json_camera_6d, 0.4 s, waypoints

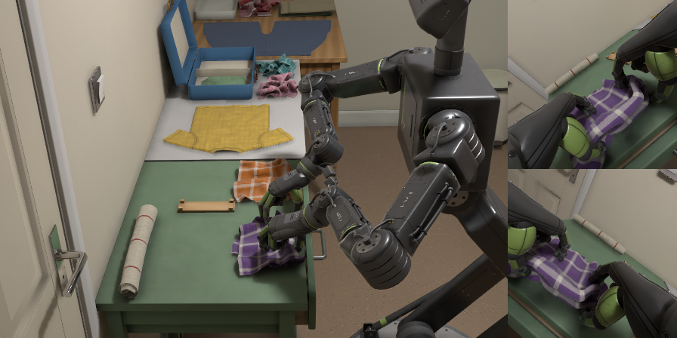R 71 132 1808, -10 93 34, -98 -4 -18, 56, tips 15 11 124, 24 82 125, 6 82 125, -10 40 66, -21 39 59. L 69 196 1705, -9 77 63, 97 20 -11, 56, tips 15 -11 124, 24 -82 126, 6 -82 125, -10 -40 66, -22 -39 60. Base. Camera 1828, -3 -87 -50
{"right": {"position": [0.071, 0.132, 1.808], "rotation": [0.157, 0.356, -0.921, -0.982, -0.040, -0.183], "gripper": 0.056, "thumb": [0.015, 0.011, 0.124], "index": [0.024, 0.082, 0.125], "middle": [0.006, 0.082, 0.125], "ring": [-0.010, 0.040, 0.066], "little": [-0.021, 0.039, 0.059]}, "left": {"position": [0.069, 0.196, 1.705], "rotation": [0.211, -0.608, 0.765, 0.973, 0.205, -0.106], "gripper": 0.056, "thumb": [0.015, -0.011, 0.124], "index": [0.024, -0.082, 0.126], "middle": [0.006, -0.082, 0.125], "ring": [-0.010, -0.040, 0.066], "little": [-0.022, -0.039, 0.060]}, "base": [0.000, 0.000, 0.000]}

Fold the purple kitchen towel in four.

{"right": {"position": [0.075, 0.130, 1.806], "rotation": [0.159, 0.354, -0.921, -0.982, -0.043, -0.186], "gripper": 0.056, "thumb": [0.015, 0.011, 0.124], "index": [0.024, 0.083, 0.125], "middle": [0.007, 0.082, 0.125], "ring": [-0.010, 0.040, 0.066], "little": [-0.022, 0.039, 0.059]}, "left": {"position": [0.073, 0.193, 1.703], "rotation": [0.210, -0.606, 0.767, 0.973, 0.208, -0.102], "gripper": 0.055, "thumb": [0.015, -0.012, 0.124], "index": [0.024, -0.082, 0.125], "middle": [0.006, -0.082, 0.125], "ring": [-0.010, -0.040, 0.066], "little": [-0.021, -0.039, 0.060]}, "base": [0.000, 0.001, 0.000]}
